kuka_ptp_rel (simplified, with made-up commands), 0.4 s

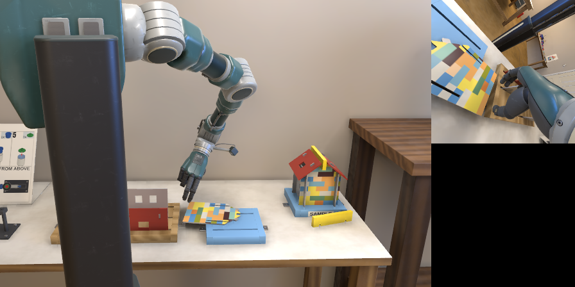R joints 53 53 -98 55 -52 78 9, 395 -344 90, 12 30 -95, -86 51 5, 56, tips 15 11 124, 23 82 126, 6 82 125, -10 40 66, -21 39 60. Torso joints 891. Base. Camera -742 30 673, 88 -36 -32, -38 -93 1

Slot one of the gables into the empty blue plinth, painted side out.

PTP_REL {A1 -1.57, A2 -4.60, A3 0.34, A4 -5.46, A5 0.82, A6 -0.58, A7 0.18}
GRIP(55.4)
